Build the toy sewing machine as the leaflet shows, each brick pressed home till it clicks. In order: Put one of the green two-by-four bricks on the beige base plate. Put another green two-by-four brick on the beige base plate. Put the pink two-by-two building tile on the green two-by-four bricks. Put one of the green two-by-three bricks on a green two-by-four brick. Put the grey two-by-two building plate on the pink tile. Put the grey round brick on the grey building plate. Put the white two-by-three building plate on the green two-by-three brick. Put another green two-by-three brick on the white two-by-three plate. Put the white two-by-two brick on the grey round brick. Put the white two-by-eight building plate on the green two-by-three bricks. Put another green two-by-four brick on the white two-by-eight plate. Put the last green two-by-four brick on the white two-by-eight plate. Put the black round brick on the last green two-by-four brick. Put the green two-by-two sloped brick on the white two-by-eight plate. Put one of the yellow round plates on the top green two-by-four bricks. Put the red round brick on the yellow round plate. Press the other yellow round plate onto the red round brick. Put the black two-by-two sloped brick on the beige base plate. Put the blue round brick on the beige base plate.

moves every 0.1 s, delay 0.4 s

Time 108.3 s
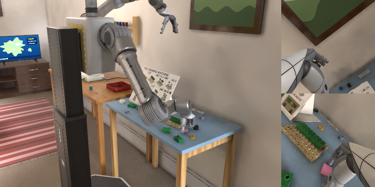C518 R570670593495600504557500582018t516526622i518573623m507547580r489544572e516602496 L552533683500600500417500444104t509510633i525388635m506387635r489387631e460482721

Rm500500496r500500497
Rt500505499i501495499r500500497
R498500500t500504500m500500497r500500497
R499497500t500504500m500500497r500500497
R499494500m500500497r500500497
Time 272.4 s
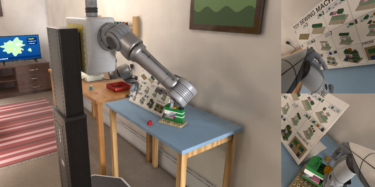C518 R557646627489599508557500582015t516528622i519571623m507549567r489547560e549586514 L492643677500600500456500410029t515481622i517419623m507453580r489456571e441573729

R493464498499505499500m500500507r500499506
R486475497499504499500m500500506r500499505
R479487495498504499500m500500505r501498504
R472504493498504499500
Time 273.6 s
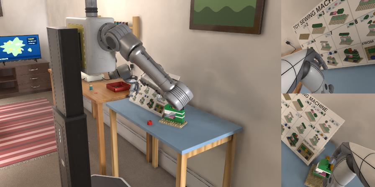C518 R537633622496600505570499571029t515520622i516582623m507547580r489544571e544593516 L492643677500600500456500410029t515481622i517419623m507453580r489456571e441573729

R486532496498504500500
R494524498
R497517499500501500500
R499509499
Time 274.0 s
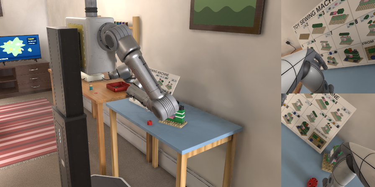C518 R521650618499600502577499564029t515520622i516582623m507548580r489544571e529606517 L492643677500600500456500410029t515481622i517419623m507453580r489456571e441573729

hold
hold
hold
R501507500t500503500i500497500
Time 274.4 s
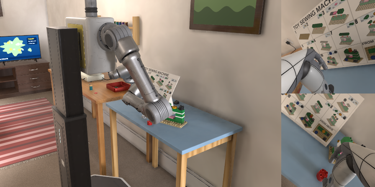C518 R517660617499600500579500561029t515520622i516582623m507548580r489544571e523609517 L492643677500600500456500410029t515481622i517419623m507453580r489456571e441573729

R503513499499500499500t501504500i501496500
R503517499t501504500
R501517499t501504500i501496500
R500515499t500504500i500496500e502499501
R499510499t501504500i500496500e503499501
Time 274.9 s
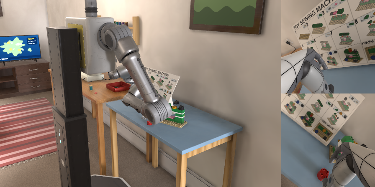C518 R518661617499600500579500561028t515520622i517581623m507548580r489544571e523609517 L492643677500600500456500410029t515481622i517419623m507453580r489456571e441573729

R499505500501499500500t501504500i500496500e502499500
R499503500t501504500i501496500
Rt500501500i500496500
Rt500507498i501493498m500500499r500500499
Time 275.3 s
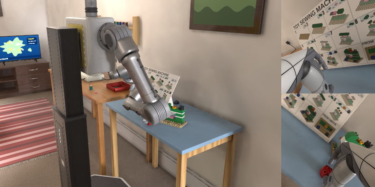C518 R518668617500600499579500561021t516525622i518576623m507548580r489544571e522610517 L492643677500600500456500410029t515481622i517419623m507453580r489456571e441573729

Rt501516495i502486494m500500496r500500497
Rt502523492i504479490
Rt502522493m500500497r500500497
Rt502522493i504479490m500500497r500500497
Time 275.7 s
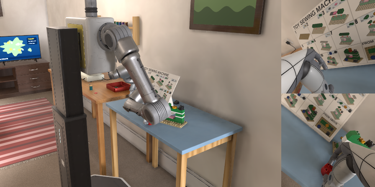C518 R518669617500600500579500562016t516528622i518573623m507547580r489544571e522610517 L492643677500600500456500410029t515481622i517419623m507453580r489456571e441573729

R500496500t502522493m500500497r500500497
R500489500t502522493m500500497r500500497
R499477500500499500500t502522493i504478490m500500497r500500497
R499466499500496500500t502522493m500500497r500501497e514492500
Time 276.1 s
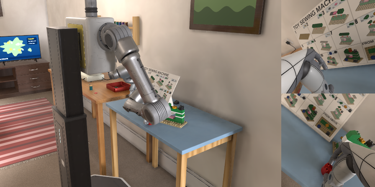C518 R518669617500600500579500562013t516530621i518572623m507548576r489544568e522610517 L492643677500600500456500410029t515481622i517419623m507453580r489456571e441573729

R501457500500494500500t502522493m500500497r500501497e521488501
R504453501499492500500t502522493m500500497e525485504
R509456502499492500500t502522493m500501497r500501498e526483505
R517462504500493500500t502522493e529481505
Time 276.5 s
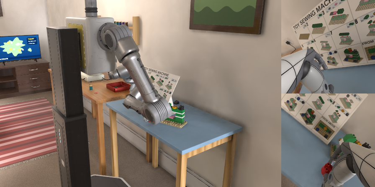C518 R518662617500600500578500563013t516530621i518572623m507548572r489544564e523609516 L492643677500600500456500410029t515481622i517419623m507453580r489456571e441573729

R527472506500494500500t502522493r499501499e531477503
R535481508500493500500t502522493r499501499e532473502
R542489511500493500500t502522493e532469500
R548495512500492500500t502522493e531468499
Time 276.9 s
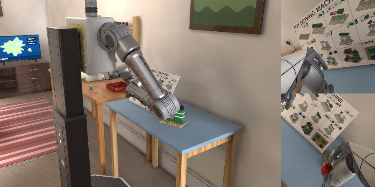C518 R521644618500600500571500571013t516530622i518572623m507548569r489545561e531604517 L492643677500600500456500410029t515481622i517419623m507453580r489456571e441573729

R548499511500492500500t502522493e527469499
R543501510501493500500t501522493e522473499
R536502508501495499500t501522492
R528503506501496499500t501522492
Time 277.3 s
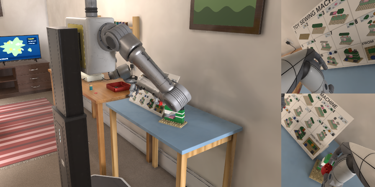C518 R536637622500600499564500577014t516530622i518572623m507549568r488546560e544594517 L492643677500600500456500410029t515481622i517419623m507453580r489456571e441573729

R518506504500497500500t501522493
R508509502t501522493
R501509500t501522493
Rt501522493
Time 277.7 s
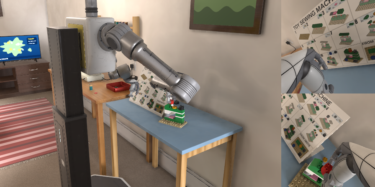C518 R553637626500600500556500583014t516530622i518572623m507549568r488546560e553583517 L492643677500600500456500410029t515481622i517419623m507453580r489456571e441573729

Rt501522493
R499501500t501522493
Rt501522492
Rt501522492
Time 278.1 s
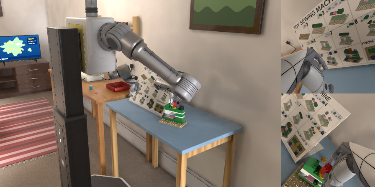C518 R557640626500600499555501584014t516530622i518572623m507549568r488546560e554582517 L492643677500600500456500410029t515481622i517419623m507453580r489456571e441573729

Rt501522492
R501504499t501522493
R502507499500501500500t501522493
R502506499t501522493
R500503500t501522493
R499502500t501522493
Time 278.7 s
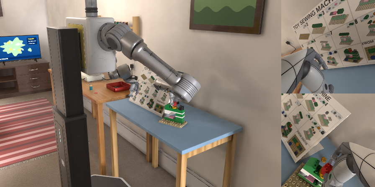C518 R557640627500600500555500584014t516530621i518572623m507549568r488546560e553582517 L492643677500600500456500410029t515481622i517419623m507453580r489456571e441573729

R499504500t501522493
R499505500t501522493
R499506499t501522492
R499508499t501522492
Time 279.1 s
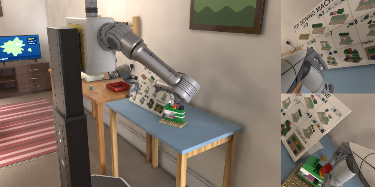C518 R558642626500600499555501583014t516530622i518572623m507549568r488546560e553583517 L492643677500600500456500410029t515481622i517419623m507453580r489456571e441573729

R500510499t501522493
R500511499t501522493
R499510499t501522493i504479491
R499510499500500500500t501522494
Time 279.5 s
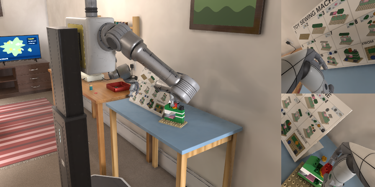C518 R558643626500600500555500583014t516530621i518571623m507549568r488546560e552584517 L492643677500600500456500410029t515481622i517419623m507453580r489456571e441573729

Rt502522494
Rt502522494
Rt502522494
R499509499t501517496i502484494
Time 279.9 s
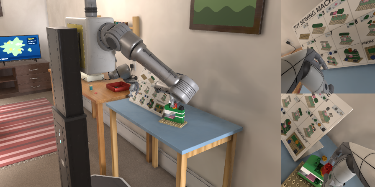C518 R558644627500600500555500583014t516530621i518571622m507549568r488546560e552584517 L492643677500600500456500410029t515481622i517419623m507453580r489456571e441573729

R499506499t500506499i500494499
R499503499500500500500t500499500i500500501
R499501499
R499498499i501501500
R499490499t500499500i500501499
R500482500501499499500t500498500i500503499e509486500
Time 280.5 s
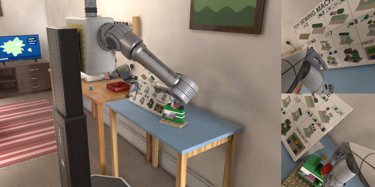C518 R558644627500600500555500583015t516529620i518571622m507549568r488546560e552585517 L492643677500600500456500410029t515481622i517419623m507453580r489456571e441573729

R502472503501497500500t499493501i499507500m500499503r500499503
R504466507501494501500i499508501m500499506r500499506
R511469515500491502500m500500506
R518477524501490502500i499503501m500500507r501499506
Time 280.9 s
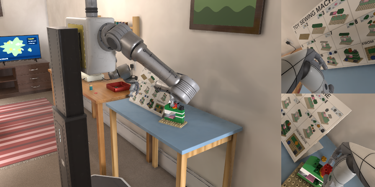C518 R558642627500600501555499583018t516527621i518573622m507549568r488546560e552584517 L492643677500600500456500410029t515481622i517419623m507453580r489456571e441573729

R523489530501490502500m500500506r501499505
R524500533501490502500m500499505r501498505
R522513530501490501500r500499503
R519523526501490501500
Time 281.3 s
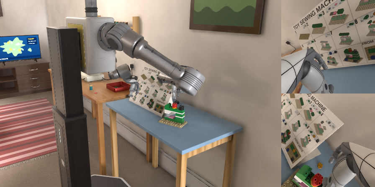C518 R561629631499600502547499588028t515521621i517581623m507548574r488545566e558575518 L492643677500600500456500410029t515481622i517419623m507453580r489456571e441573729

R515536520501489502500
R512545515501488502500e503503525
R507550510501488502500e502504524
R505548506501489501500
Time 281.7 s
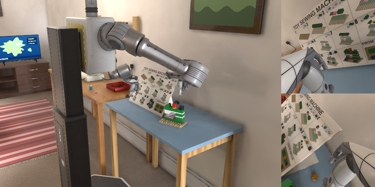C518 R570630642496600502536499593028t515520622i517582623m507547579r490543571e565570529 L492643677500600500456500410029t515481622i517419623m507453580r489456571e441573729

R502542502501491501500
R500533500500493501500
R499524500500496501500
R499516500500498500500
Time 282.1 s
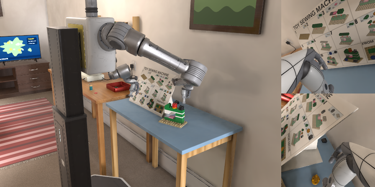C518 R575648650492600502518500598028t515520622i517582623m507547580r489543571e566571539 L492643677500600500456500410029t515481622i517419623m507453580r489456571e441573729

R499509499
hold
hold
hold
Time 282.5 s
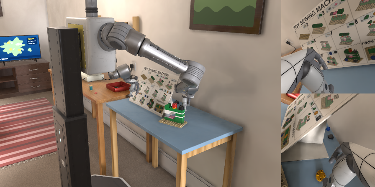C518 R576661650490600501510500600028t515520622i517582623m507547580r489543571e565573546 L492643677500600500456500410029t515481622i517419623m507453580r489456571e441573729

R498507500t500503501i500497500
R497514501t500504501i500495500
R497518501
R499517501t501504500i501495500
R499514500500500500500t501505500i501495500
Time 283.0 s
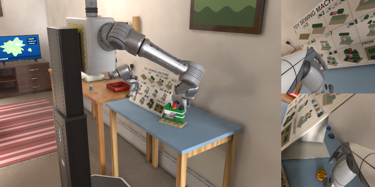C518 R576662650491600501509500600028t515520622i517582623m507547580r489543571e565574547 L492643677500600500456500410029t515481622i517419623m507453580r489456571e441573729

R499510499i501495500
R499505499t501505500i500495500
Rt501505500i499500500
Rt500502499i500498499
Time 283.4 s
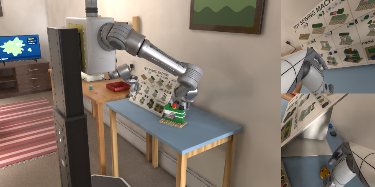C518 R575668651491600501509500600021t515524623i517576623m507547580r489543571e563577549 L492643677500600500456500410029t515481622i517419623m507453580r489456571e441573729

Rt500505498i501495498m500500498r500500498
Rt500506498i501492498m500500496r500500497
R499501500t500506498r500500497
Rt500507498m500500497r500500497
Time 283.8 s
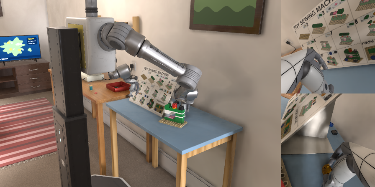C518 R575670650491600501509500600015t516529623i517573623m507547580r489543571e562578550 L492643677500600500456500410029t515481622i517419623m507453580r489456571e441573729

R499499500t500507499m500500497r500500497
R499497499t500507499m500500497r500500497
R499494499t500507499m500500497r500500497
R499491500t500506499m500500497r500501497
R499486500t500506499i501492498m500500497r500501497
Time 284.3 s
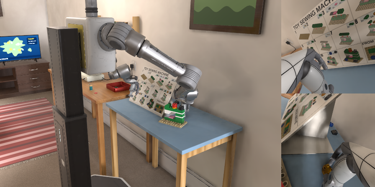C518 R575671651491600501509500600014t516529622i518571623m507547576r489543568e562578550 L492643677500600500456500410029t515481622i517419623m507453580r489456571e441573729

R499479499t500507498i501492497m500500497r500501497
R497469496t500507498m500501497r500501498
R494460492t500506498i501493497
R489455485t500505499i501494498m500501499r500502499e512471476
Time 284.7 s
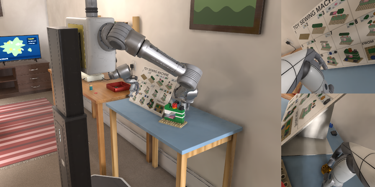C518 R575668650490600501509500600012t517531622i518571623m507547572r489544564e563577549 L492643677500600500456500410029t515481622i517419623m507453580r489456571e441573729

R484454478500499501500t499506499i501493497e510470470
R480458472t500507499i502492497e506473466
R478462469t500507499e503476464
R477468469t500507498
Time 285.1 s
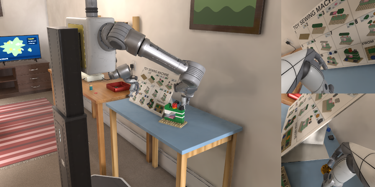C518 R574656649491600501509500600012t516531622i518570624m507548568r489545561e566572543 L492643677500600500456500410029t515481622i517419623m507453580r489456571e441573729

R478475471500499501500t500507498
R481483476t500507498
R484492479t500507498
R489504485t500507498
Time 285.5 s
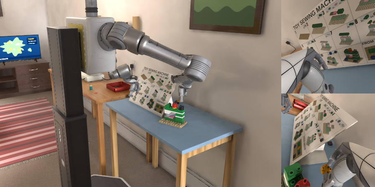C518 R567638639491600501509499600012t516531622i518570624m507548568r489547560e568562529 L492643677500600500456500410029t515481622i517419623m507453580r489456571e441573729

R493512490499499500500t500507498
R495516495t500507498
R497513498t500507498
R498508500t500507498i501491496
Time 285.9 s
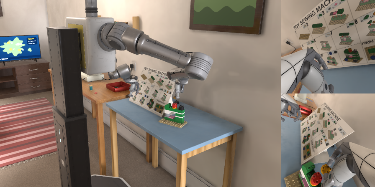C518 R560630629490600502508499600012t516531622i519570624m507548568r489547560e566558518 L492643677500600500456500410029t515481622i517419623m507453580r489456571e441573729

R499503500t500507498
Rt500507498
Rt500506499i501492497
Rt499502500i500496498
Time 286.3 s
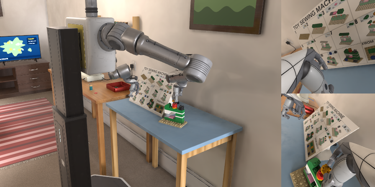C518 R558635626490600501507500600012t516531622i519571624m507548568r489547560e565561516 L492643677500600500456500410029t515481622i517419623m507453580r489456571e441573729

R499501500500502500500t499502500m500500502r500499502
R500502500500505500500t500503499m500500503r500499503
R499502499500508500500t500503499m500499503
R499502499500509500500
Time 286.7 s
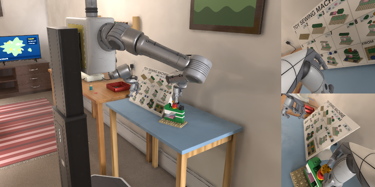C518 R558636626490600501507500600012t516531622i518570624m507548568r489547560e564561516 L492643677500600500456500410029t515481622i517419623m507453580r489456571e441573729

R499502500501509500500
R500503500500508499500t500503499m500500501r500499501
R500503500500505499500
R499504500t500503499m500500501
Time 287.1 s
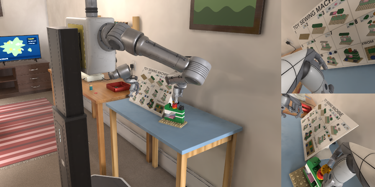C518 R558636626490599501513500599013t516530622i518570624m507548571r489546563e563563515 L492643677500600500456500410029t515481622i517419623m507453580r489456571e441573729

R499503500500501500500t499503500
Rt499503500
Rt499503500
Rt500504499
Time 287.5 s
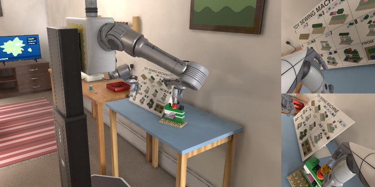C518 R558637626491600502524500597012t516530622i518570623m507547572r489545564e560568514 L492643677500600500456500410029t515481622i517419623m507453580r489456571e441573729

Rt500504499
R499501500500499500500t499504499
R499501501500498500500t499504499
Rt499504499
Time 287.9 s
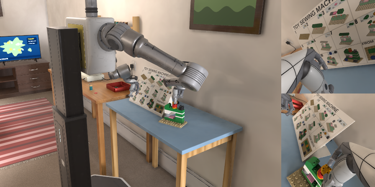C518 R558638626490600502525500597013t516530623i518570623m507547572r489545564e560569514 L492643677500600500456500410029t515481622i517419623m507453580r489456571e441573729

R499501500t499504499
R498502500t499504499
R498503500t499504499
R499503500t499503499
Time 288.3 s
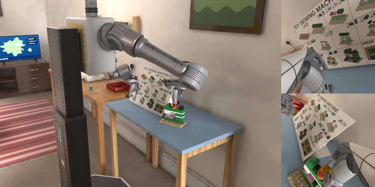C518 R558638626490600502523500597012t516530623i518570623m507547572r489545564e560569514 L492643677500600500456500410029t515481622i517419623m507453580r489456571e441573729

R499503500t499503499
Rt499503500
Rt499504500i501496499
Rt499505499i501495499
